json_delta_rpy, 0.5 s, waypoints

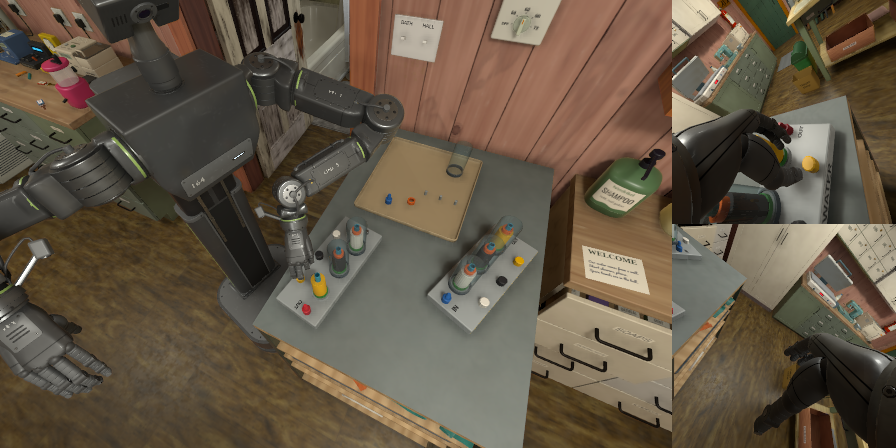R 324 -383 1174, 0 0 -100, 100 0 0, 81, tips 13 -10 103, 18 89 104, 3 90 105, -11 90 102, -24 88 86. L 364 -14 963, 0 0 -100, -77 63 0, 34, tips 13 -16 104, 20 -63 106, 5 -63 105, -8 -34 55, -18 -32 48. Base. Camera 697 -198 1651, -41 41 -81, 75 67 -4

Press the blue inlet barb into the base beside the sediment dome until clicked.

{"right": {"position": {"x": 0.0, "y": 0.1, "z": -0.2}, "rotation": {"roll": -0.1, "pitch": 0.0, "yaw": 0.0}, "thumb": {"thumb_x": 0.0, "thumb_y": 0.1, "thumb_z": 0.0}}, "left": {"position": {"x": 32.2, "y": 86.1, "z": 83.8}, "rotation": {"roll": 0.1, "pitch": 0.0, "yaw": 7.5}, "thumb": {"thumb_x": 0.2, "thumb_y": 0.9, "thumb_z": -0.1}, "index": {"index_x": -0.1, "index_y": 0.2, "index_z": 0.2}, "middle": {"middle_x": -0.2, "middle_y": 0.3, "middle_z": 0.1}, "ring": {"ring_x": 0.0, "ring_y": -0.2, "ring_z": 0.4}, "little": {"little_x": 0.1, "little_y": -0.1, "little_z": 1.4}}}
